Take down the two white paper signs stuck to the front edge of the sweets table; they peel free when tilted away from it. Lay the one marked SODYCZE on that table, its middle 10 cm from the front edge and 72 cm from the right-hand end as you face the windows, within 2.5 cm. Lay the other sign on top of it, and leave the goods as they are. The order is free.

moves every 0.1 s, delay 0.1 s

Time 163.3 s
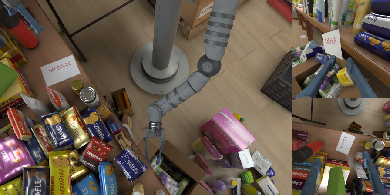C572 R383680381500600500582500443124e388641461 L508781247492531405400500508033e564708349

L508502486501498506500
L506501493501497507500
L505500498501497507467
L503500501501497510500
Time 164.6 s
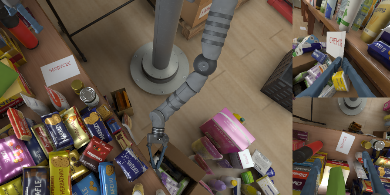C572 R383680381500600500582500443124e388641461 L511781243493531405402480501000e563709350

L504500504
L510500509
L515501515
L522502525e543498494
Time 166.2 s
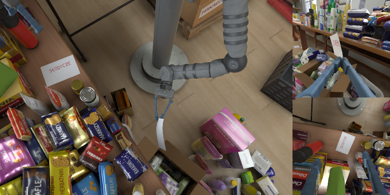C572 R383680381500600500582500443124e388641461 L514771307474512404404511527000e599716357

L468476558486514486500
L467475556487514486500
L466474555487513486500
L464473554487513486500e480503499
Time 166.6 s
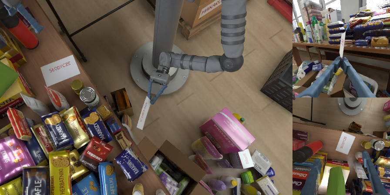C572 R383680381500600500582500443124e388641461 L502762327460503408414532539000e595718358

L462473553487513486500
L460473550487514486500
L459473549487514486500
L457472547487514486500e465495492
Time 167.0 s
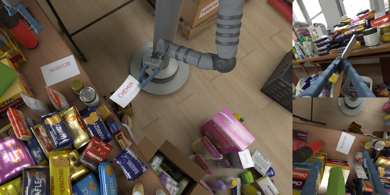C572 R383680381500600500582500443124e388641461 L488752346446498416428553545000e586719357

L455472546487513486500e461493491
L453473543487513486500e457490490
L451473540487513486500e455487491
L448474537487514486500e452482490
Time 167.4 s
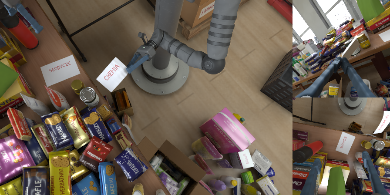C572 R383680381500600500582500443124e388641461 L472742361433495426446572545000e571716354

L445474534487514486500e449477490
L442476529487514486500e447471489
L439479523488514486500e446464490
L436483516488514485500e446458490
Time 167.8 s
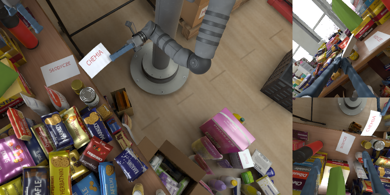C572 R383680381500600500582500443124e388641461 L451734372421497439467586539000e553707351

L435488509488513485500e447452492
L434494502488513485500
L434499495488514485500
L435506489488514485500
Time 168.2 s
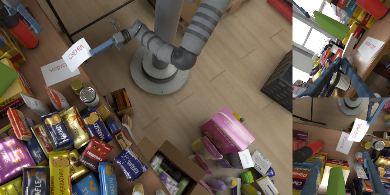C572 R383680381500600500582500443124e388641461 L428731374412503453488595528000e534690350

L437511484488514485500
L442517482490513484500e465460511
L449521481492511484500e476476510
L463525484496509482500e486487507
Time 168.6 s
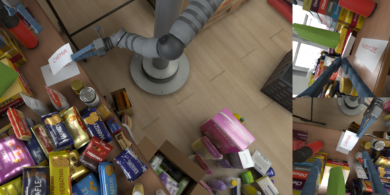C572 R383680381500600500582500443124e388641461 L406736368407514466509599514000e521676353

L476528489500507481500e492492504
L490529496505505480500e495489501
L500529500508502479500e493484501
L506529502510501479500e493483502
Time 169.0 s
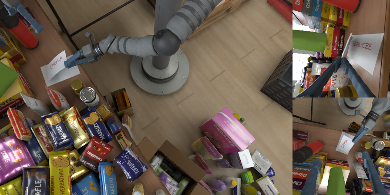C572 R383680381500600500582500443124e388641461 L400746366411536473533593516000e519672354

L507529504510500479500e489480505
L507527504510500480500e485477509
L506523504508500482500
L505517502506500487500
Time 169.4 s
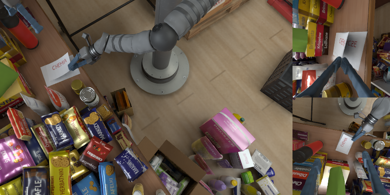C572 R383680381500600500582500443124e388641461 L403756367422559478554580526000e514665357

L504511501504500491500
L502506501
hold
hold
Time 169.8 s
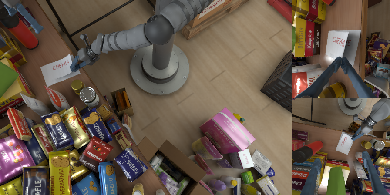C572 R383680381500600500582500443124e388641461 L404759367428566480560575529000e511661360

hold
L500500500500500500524
hold
hold
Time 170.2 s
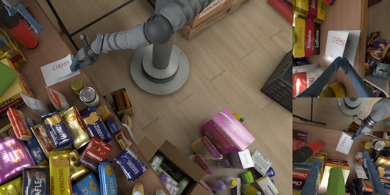C572 R383680381500600500582500443124e388641461 L404759367428566480560575529000e511661360

hold
hold
hold
hold
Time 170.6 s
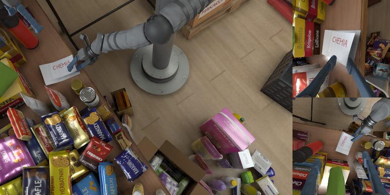C572 R383680381500600500582500443124e388641461 L404759367428566480560575528030e511661360

L502500501
L506500502
L511499505
L517500508
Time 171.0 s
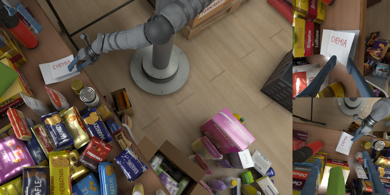C572 R383680381500600500582500443124e388641461 L405759368428566480560575528030e512661359

L523500511
L528499513501500500540
L532497515501500500540
L535495516500500500540
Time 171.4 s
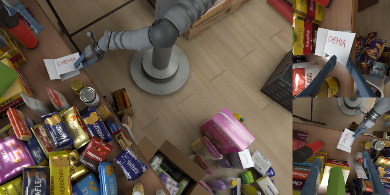C572 R383680381500600500582500443124e388641461 L415758373428566481560574529030e517660354

L539493518500500499540
L540491519500500500540
L538491518500500500540
L533492515500500500540
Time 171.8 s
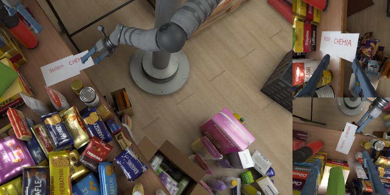C572 R383680381500600500582500443124e388641461 L429755379428566480560574529070e523658348

L524494512500500500540
L516496508500500500540
L508498504500500500520
hold
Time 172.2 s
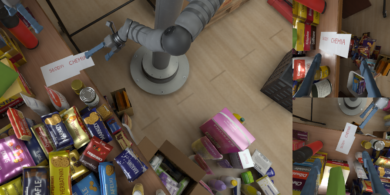C572 R383680381500600500582500443124e388641461 L436754382427566480560575529124e526658346

hold
hold
L499503502499500501460
L499506504497499504460
L498511508495497508460
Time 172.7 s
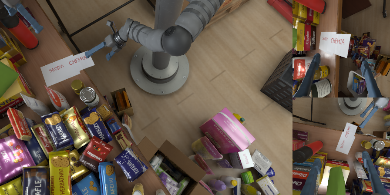C572 R383680381500600500582500443124e388641461 L436754383427565480560575528124e526658346

L496514510492496512460e502553508
L494517513491495515462e507569513
L493518514489495517500e511577519
L492519513489494518500e508573526
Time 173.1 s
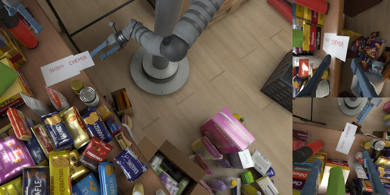C572 R383680381500600500582500443124e388641461 L434759386420552471547585524060e526674349

L490518512489494518500e503563532
L485515510489495517500e499552535
L482511507490496516500e499545535
L479506501492496512500e500535529
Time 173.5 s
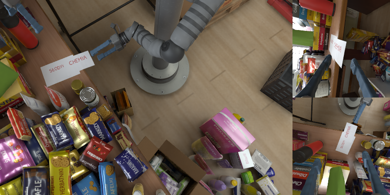C572 R383680381500600500582500443124e388641461 L429765390413527459524596512060e527701362

L478501497494497509500e498522522
L481498495e497510513
L486498495499500502460e498504506
L493495497500500501460
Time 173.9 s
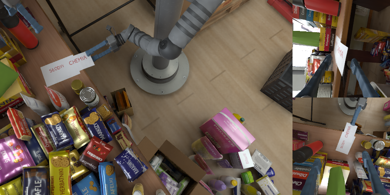C572 R383680381500600500582500443124e388641461 L422765389412517455516598508060e527707368

L497493498500500500460
L499493499500500500460
L500496499500500500472
L500499500
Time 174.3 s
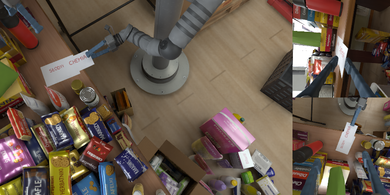C572 R383680381500600500582500443124e388641461 L421763389412517455515598508020e527707368

hold
hold
hold
hold
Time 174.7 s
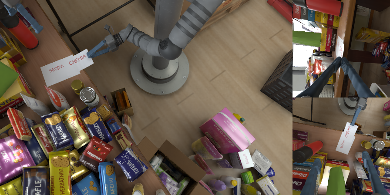C572 R383680381500600500582500443124e388641461 L421763389412517455515598508000e527707368

L500496500
L499490500
L498479499
L497470498500501500500
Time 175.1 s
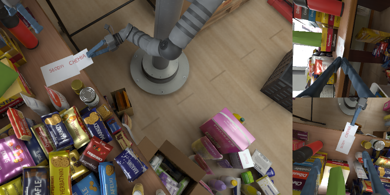C572 R383680381500600500582500443124e388641461 L421760389412517455515598508000e527705366

L493460495
L489455493
L481455488
L474460485500501500500
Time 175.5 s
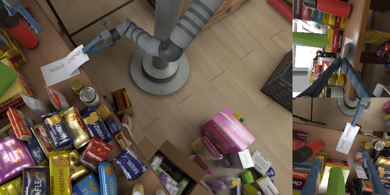C572 R383680381500600500582500443124e388641461 L417746386412518456516598508000e526697360

L467470481
L462479478
L460490477500501500500
L460499478501501498500
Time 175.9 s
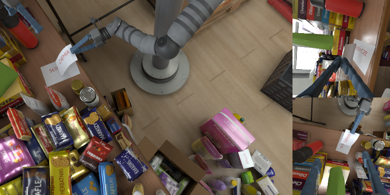C572 R383680381500600500582500443124e388641461 L404737379412518457516598508000e520688360

L467508482502501495500e480483511
L475515487504501492500
L487521493506501487500
L495524498508500483500
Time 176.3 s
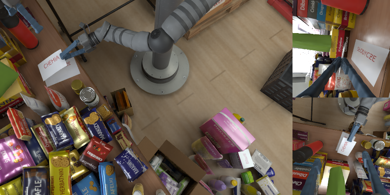C572 R383680381500600500582500443124e388641461 L394741374413527458524596511000e514683364

L502526501509500481500
L505526503510500480500
L506527503510500479500
L506525503510500479500
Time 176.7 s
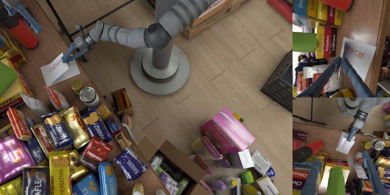C572 R383680381500600500582500443124e388641461 L395751374422551463546586522000e510676364

L506523503509500481500
L506519503508500484500
L504514502506500488500
L503509502504500492500
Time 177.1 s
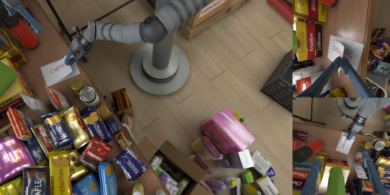C572 R383680381500600500582500443124e388641461 L397758375435569469562573530000e507671367

L501505501
L501502501501500498500
hold
hold
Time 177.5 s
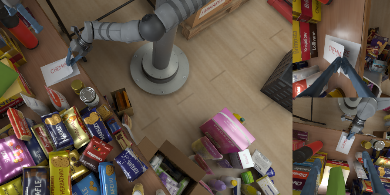C572 R383680381500600500582500443124e388641461 L398759375437572470565569531000e506671368

hold
L500500500500500500529
hold
hold
hold
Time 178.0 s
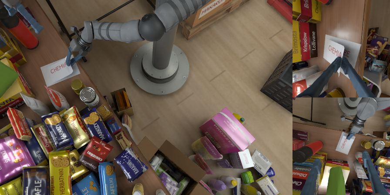C572 R383680381500600500582500443124e388641461 L398759375438572470565569531001e506671368

hold
hold
hold
hold
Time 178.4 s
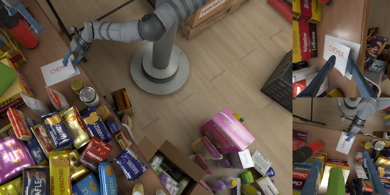C572 R383680381500600500582500443124e388641461 L398759375437572470565569531035e506671368

hold
L508502504503500494500e497488501
L515503508506500489500e489468508
L514502507505500489500e488466509
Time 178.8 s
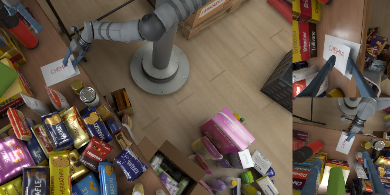C572 R383680381500600500582500443124e388641461 L399760376440575471567567532035e504667369

L508501503e492478507
Le497492503
hold
hold
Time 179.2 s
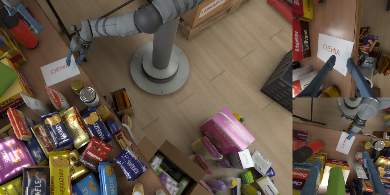C572 R383680381500600500582500443124e388641461 L402760377446580474572560534035e502661371

L503499501
L506497503e505501493
L511494507e510502486
L517492510501500500540e513503482
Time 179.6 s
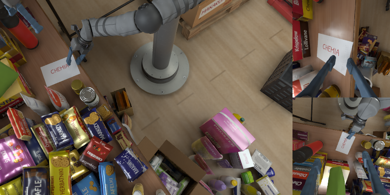C572 R383680381500600500582500443124e388641461 L403760378446580474572560534035e504661369

L524490514500500500540e513496481
L530488517500500500540
L533488520500500500540
L535488520500500500540
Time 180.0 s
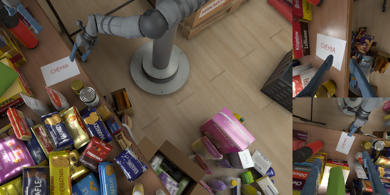C572 R383680381500600500582500443124e388641461 L412756383446580474572560534075e508658363

L533490519500500500540
L528491517500500500540
L520494512500500499540
L513496508500500499526
